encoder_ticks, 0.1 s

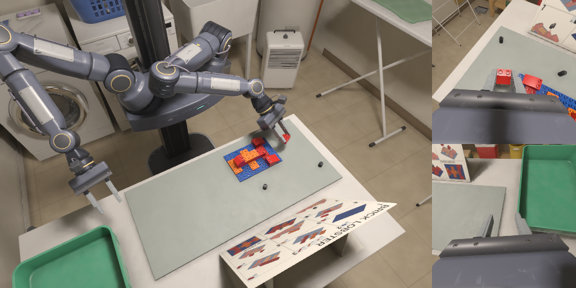R joints 92 31 63 122 35 -1 82, 460 -389 997, 76 14 -64, 18 -98 0, 47. L joints -58 98 -85 130 140 48 106, 487 260 936, 68 28 -68, 38 -93 -1, 30. Torso joints 578. Base. Camera 909 -254 1748, -52 27 -81, 49 87 -2
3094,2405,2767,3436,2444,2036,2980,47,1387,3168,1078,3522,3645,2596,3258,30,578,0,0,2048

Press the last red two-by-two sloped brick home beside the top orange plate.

3094,2405,2767,3436,2444,2036,2980,47,1419,3178,1055,3540,3671,2721,3154,0,578,0,0,2048
